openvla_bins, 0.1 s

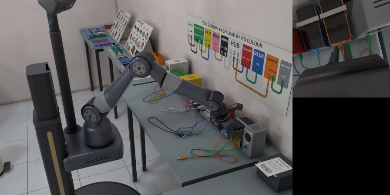R 388 172 1362, 47 71 53, 34 41 -85, 18. Base. Camera 1638, -4 -89 -45

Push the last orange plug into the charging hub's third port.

127 123 125 128 128 128 60 128 128 128
